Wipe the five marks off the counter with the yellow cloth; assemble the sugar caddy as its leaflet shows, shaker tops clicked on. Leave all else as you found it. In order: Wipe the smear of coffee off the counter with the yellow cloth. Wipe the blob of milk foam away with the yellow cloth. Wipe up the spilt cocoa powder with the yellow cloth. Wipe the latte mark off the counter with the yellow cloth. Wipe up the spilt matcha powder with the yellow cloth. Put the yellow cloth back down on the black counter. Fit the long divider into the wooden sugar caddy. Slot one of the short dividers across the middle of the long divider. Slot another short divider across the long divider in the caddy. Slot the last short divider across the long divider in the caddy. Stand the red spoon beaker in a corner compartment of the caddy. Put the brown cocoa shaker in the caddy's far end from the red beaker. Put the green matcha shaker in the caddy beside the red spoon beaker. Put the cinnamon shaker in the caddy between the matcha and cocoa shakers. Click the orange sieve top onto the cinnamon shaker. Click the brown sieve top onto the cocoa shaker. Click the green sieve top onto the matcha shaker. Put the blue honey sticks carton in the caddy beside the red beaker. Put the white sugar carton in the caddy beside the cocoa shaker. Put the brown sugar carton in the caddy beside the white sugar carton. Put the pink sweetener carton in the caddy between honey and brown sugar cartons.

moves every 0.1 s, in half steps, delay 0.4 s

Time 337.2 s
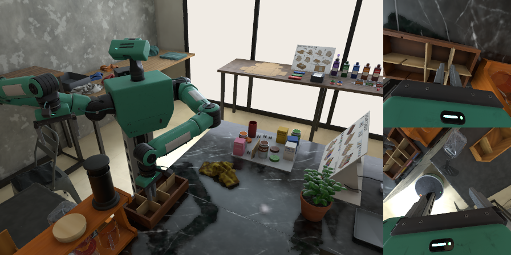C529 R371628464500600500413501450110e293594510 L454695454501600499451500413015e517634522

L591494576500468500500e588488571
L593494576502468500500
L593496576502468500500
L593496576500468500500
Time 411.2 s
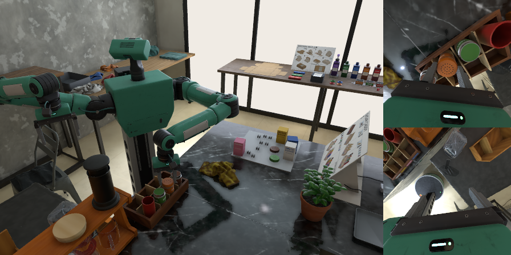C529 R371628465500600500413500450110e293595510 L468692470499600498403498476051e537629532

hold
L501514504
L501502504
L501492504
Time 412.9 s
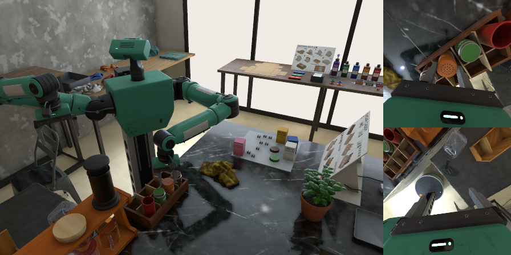C529 R371628465500600500413500450110e293595510 L468692470499600499403499476051e537629532

L505474505
L514452512500500500508
L540450528500494500500
L571466548500488500500e561476552
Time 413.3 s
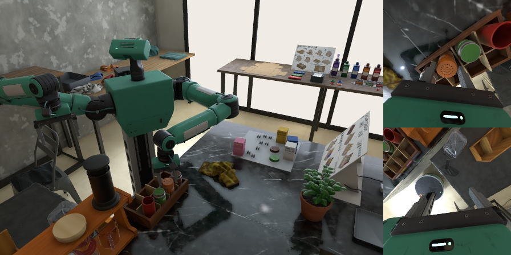C529 R371628464500600500413500450110e293595510 L468692470499600499403499476057e537629532

L591484557500484500500
L594494560500486500500
L594500562500486500500
L594502560500484500500
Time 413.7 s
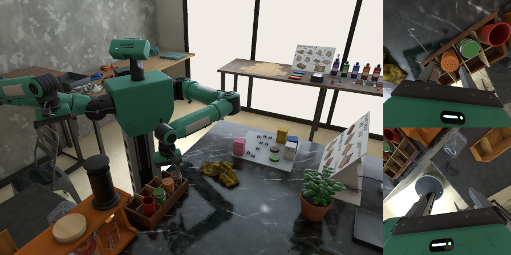C529 R371628464500600500413501450110e293595510 L471685472499600499403499474065e541626535

L594502560502484500500
L594502562502486499500e556502584
L594500562500486498500e551500587
L594500560500484500500e546502590
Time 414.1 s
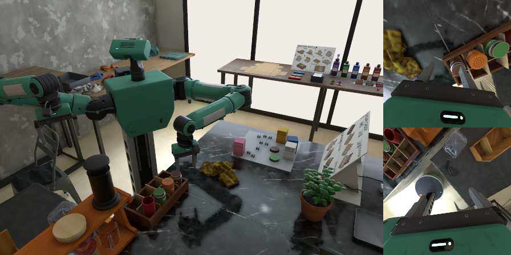C529 R371628465500600500413500450110e293595510 L490683484499600498407498464065e556624550

L594500560502484500500
L594502560502486500500
L594502560500486500500
L594502560500484500500
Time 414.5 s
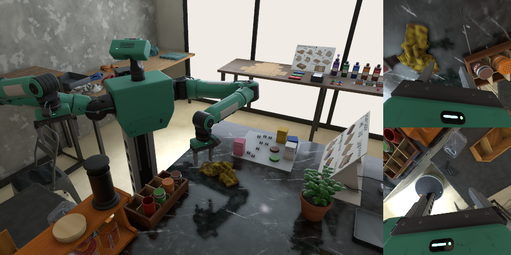C529 R371628465500600500413501450110e293595510 L510684496500600499411499454065e569625569

L594500562500484498500e520506594
L594500562500486498500e514504588
L594500560500486500500e510508587
L594502560502484500500e506512584
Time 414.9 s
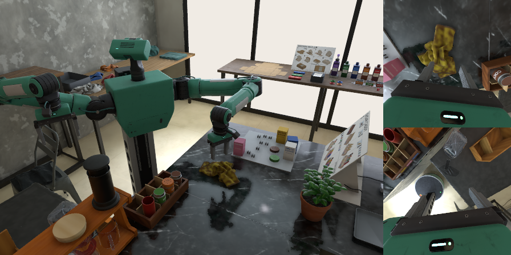C529 R371628465500600500413501450110e293595510 L529684508499600499417499445065e577627589

L594502560502484500500e502514577
L592500560500486500500e498508576
L592500560500486498500
L592500560500484498500
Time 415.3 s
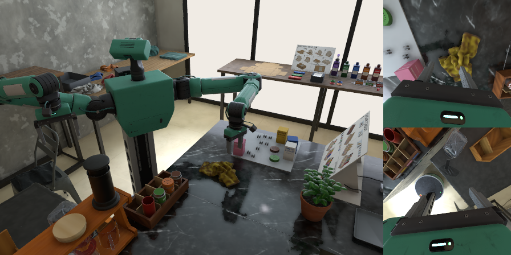C529 R371628465500600500413500450110e293595510 L549685521500600499423499436065e581628609

L594502560500484500500
L592502560500486500500
L592500560500486498500
L592500560500484498500
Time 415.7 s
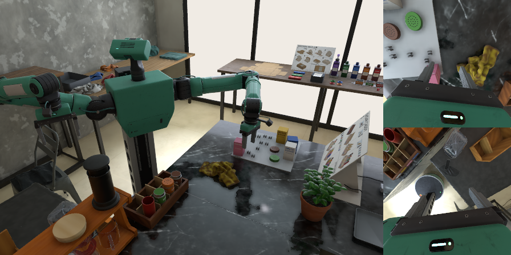C529 R371628465500600500413500450110e293595510 L568685533499600499430499428065e580630625

L592500560500484500500
L587500556500486500500
L573500547500488498500
L554500534500492498500
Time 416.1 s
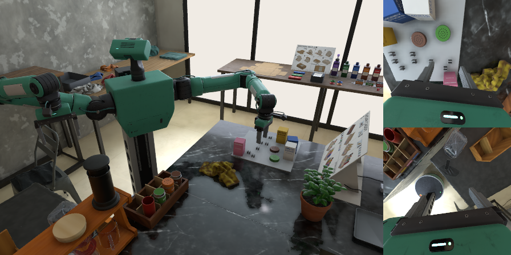C529 R371628465500600500413500450110e293595510 L588686545500600500439499421065e578633638

L526498519500496498500
hold
L498498501
L498498500
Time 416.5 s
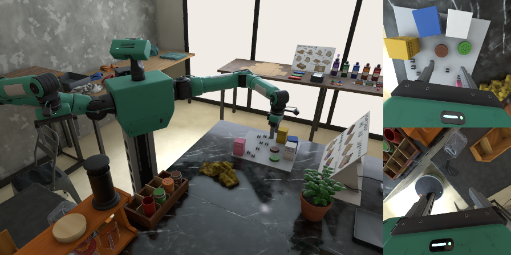C529 R371628465500600500413500450110e293595510 L606686557499600500447500415065e577635644

L498502500
L498520501500498500500
L498542501
L497562503e499504498
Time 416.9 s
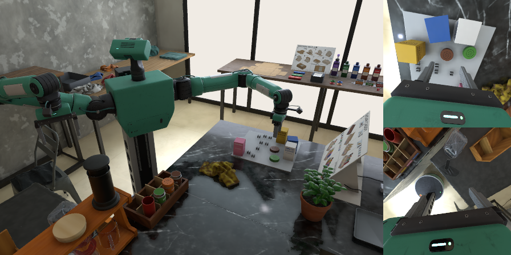C529 R371628465500600500413500450110e293595510 L610686559500600500449500414065e576635645

L498574501e501504494
L498576501e502504492
L500574502
L500558500
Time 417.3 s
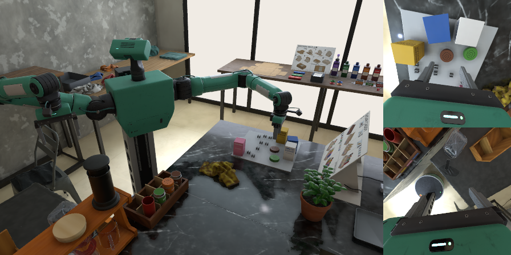C529 R371628465500600500413500450110e293595510 L610691559500600500449500414065e576636645

L498542500
L498522501
hold
hold
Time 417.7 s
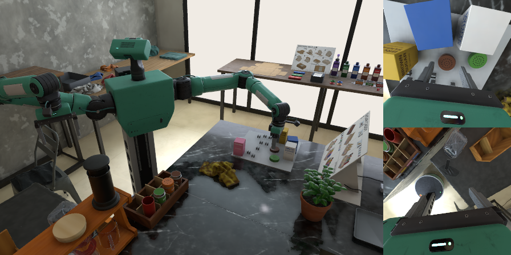C529 R371628465500600500413500450110e293595510 L610707559500600500449500414065e577637644

L498496501500500500460
L498496500500500500460
L498498500500500500460
L500498502500500500490
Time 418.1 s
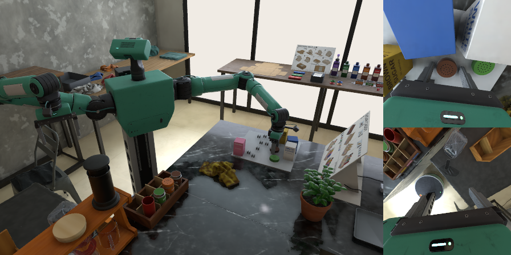C529 R371628465500600500413500450110e293595510 L610713559500600500449500414065e577638643

L500498502500500500490
L500498502500500500490
L498498501
hold
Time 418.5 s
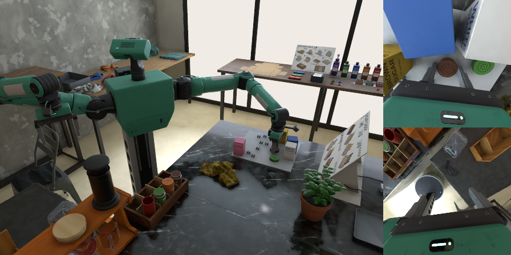C529 R371628465500600500413500450110e293595510 L609713559500600500449500414051e577638643

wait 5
L496498499
hold
hold
hold
L494472501
L485446494
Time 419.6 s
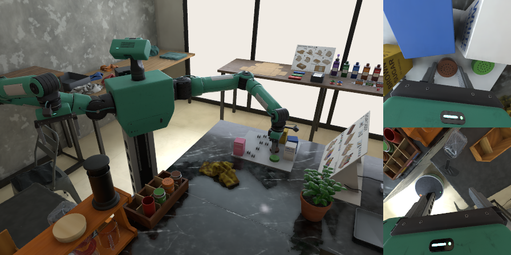C529 R371628465500600500413500450110e293595510 L609713559500600500449500414051e577638643

L456438479500506500500
L427450464500512500500
L407464451500516500500
L402474447500518500500
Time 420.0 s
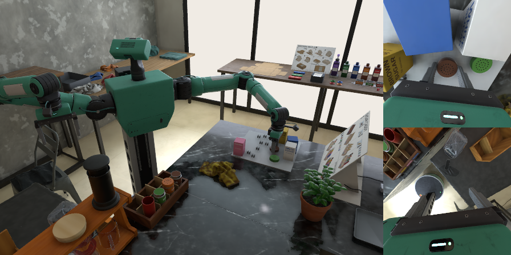C529 R372628465500600500413500450110e293595510 L609709558500600500449500414051e577638644

L402480447500518500500e509490455
L402480447500516500500e510484449
L402478447500516502500
L399478449500516502500
